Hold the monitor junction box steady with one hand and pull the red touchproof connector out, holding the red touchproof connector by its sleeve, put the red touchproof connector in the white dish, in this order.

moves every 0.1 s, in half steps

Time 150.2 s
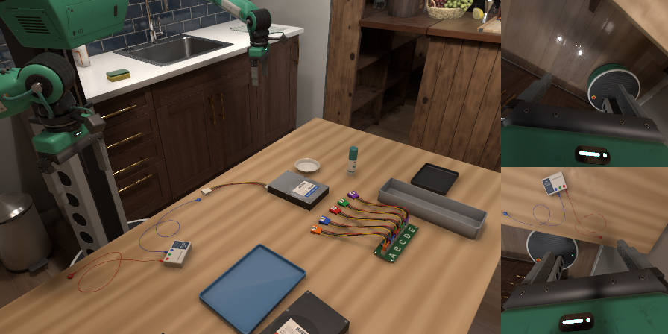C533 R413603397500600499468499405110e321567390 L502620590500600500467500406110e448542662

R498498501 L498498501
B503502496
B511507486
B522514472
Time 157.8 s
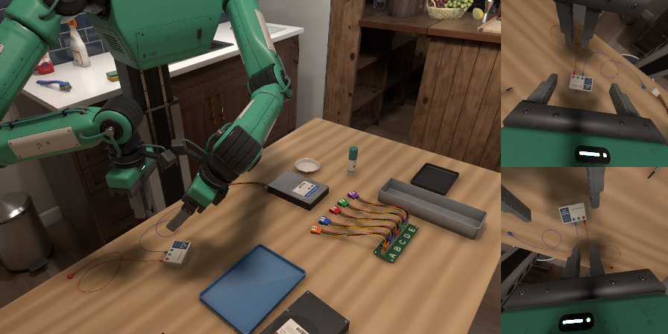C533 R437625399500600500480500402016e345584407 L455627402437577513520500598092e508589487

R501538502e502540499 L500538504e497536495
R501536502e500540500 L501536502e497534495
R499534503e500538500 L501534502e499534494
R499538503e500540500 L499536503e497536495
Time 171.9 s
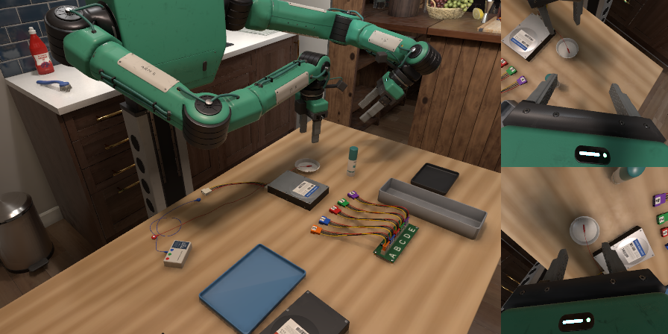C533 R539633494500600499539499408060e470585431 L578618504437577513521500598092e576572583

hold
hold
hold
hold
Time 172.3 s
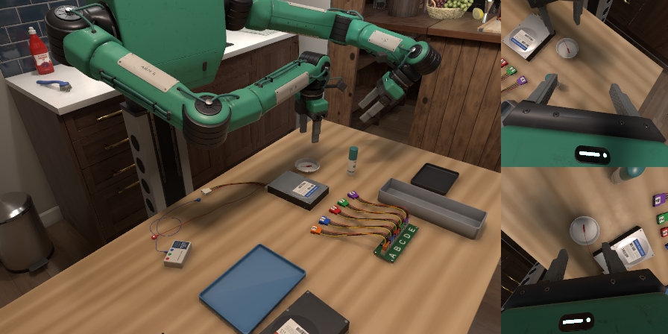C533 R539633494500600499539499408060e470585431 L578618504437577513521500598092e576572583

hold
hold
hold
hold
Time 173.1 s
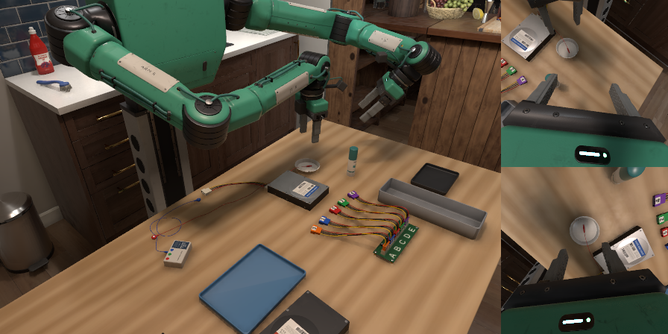C533 R539633494500600499539499408060e470585431 L578618504437577513521500598092e576572583

hold
hold
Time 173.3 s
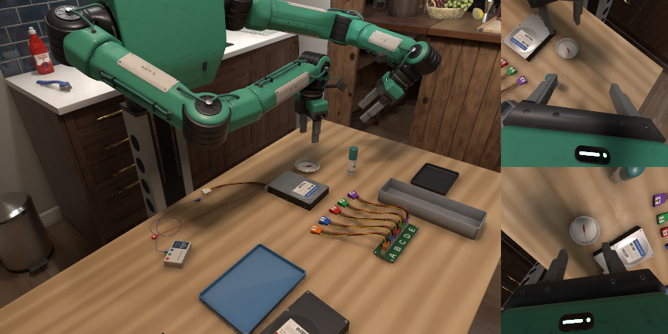C533 R539633494500600499539499408060e470585431 L578618504437577513521500598092e576572583

hold
hold
hold
hold
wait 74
done
